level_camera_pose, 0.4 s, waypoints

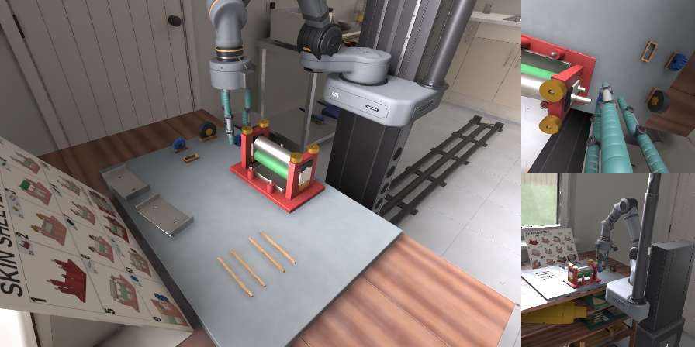R -57 384 693, 5 100 -5, -97 3 -22, 39. Base. Camera 467, 2 60 80, 100 -3 0
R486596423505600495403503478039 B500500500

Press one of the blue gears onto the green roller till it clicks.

R488598420504600495402503478029
